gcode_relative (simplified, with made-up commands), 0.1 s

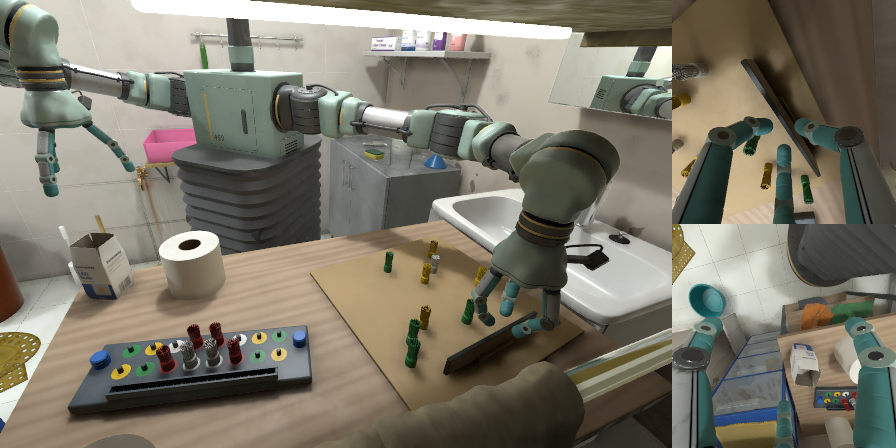R 449 -81 202, 0 0 -100, 0 100 0, 142, tips 0 -82 147, 71 41 147, -71 41 147. L 361 709 65, 0 -1 -100, 63 78 0, 30, tips 0 23 147, 20 -12 147, -20 -11 146. Base. Camera 784 590 413, -81 -32 -48, -38 92 3

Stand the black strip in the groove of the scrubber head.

T2 G91 G1 X1.8 Y-2.2 Z-1.9 A0.0 B0.0 C0.0 S30.4
